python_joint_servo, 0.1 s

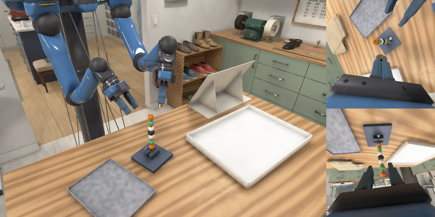R joints -6 9 131 4 -97 -4, 554 -148 242, 67 15 -73, -22 98 0, 42. L joints -21 50 76 16 -111 72, 652 -64 284, 13 -33 -94, -66 68 -33, 5. Torso joints 733. Base. Camera 1186 -654 730, -57 64 -52, 75 66 0
right.servo_j([-0.106, 0.162, 2.285, 0.078, -1.699, -0.072])
right.gripper.move(0.042)
left.servo_j([-0.364, 0.878, 1.330, 0.284, -1.943, 1.253])
left.gripper.move(0.005)
torso.move(0.733)
base.move(0.000, 0.000, 0.000)

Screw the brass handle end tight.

right.servo_j([-0.106, 0.163, 2.284, 0.078, -1.698, -0.072])
left.servo_j([-0.426, 0.961, 1.201, 0.188, -1.964, 1.704])
left.gripper.move(0.000)
